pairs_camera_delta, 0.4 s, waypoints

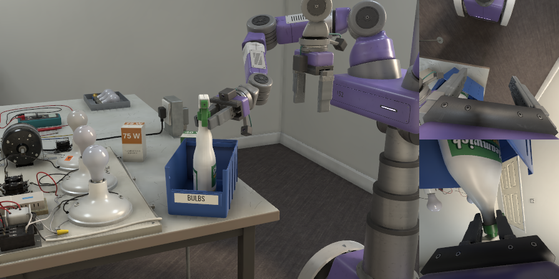R -11 -45 1191, -66 43 -62, 73 19 -65, 32. L 243 -90 1140, 1 95 30, 37 27 -89, 94. Camera 518, -1 -95 -30

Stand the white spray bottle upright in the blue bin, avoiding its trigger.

R: position x=+0 y=+1 z=+0 grip=+38 | L: position x=+0 y=+0 z=+0
